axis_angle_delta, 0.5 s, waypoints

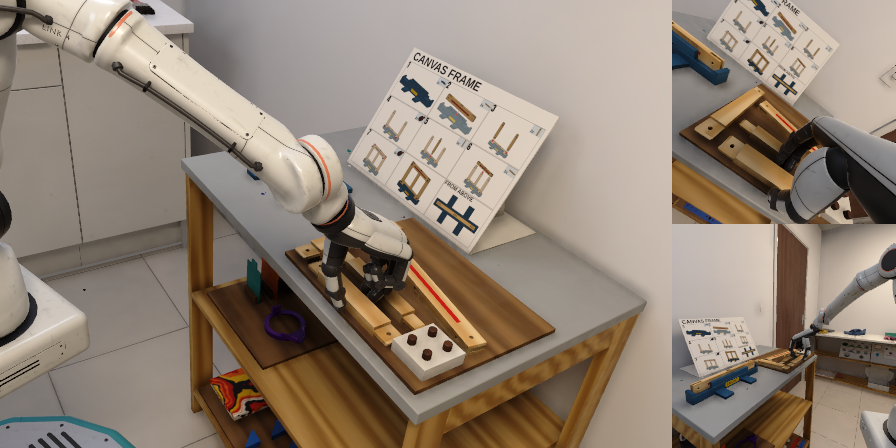R 457 -438 37, 1 -1 -100, 95 -31 1, 38, tips 21 36 176, 34 97 178, 9 94 176, -14 58 93, -30 55 85. Base. Camera -251 -862 671, 70 48 -52, 61 -79 10

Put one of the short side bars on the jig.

position: 0.0 0.1 -0.5; rotation: 0.61 0.79 0.03 0.7; gripper: 1.4; thumb: 0.3 3.5 -1.0; index: -0.2 -1.9 -0.4; middle: -0.1 -1.5 -0.4; ring: 0.0 0.0 -0.4; little: 0.0 0.1 -0.4
base: 0.0 0.0 0.0
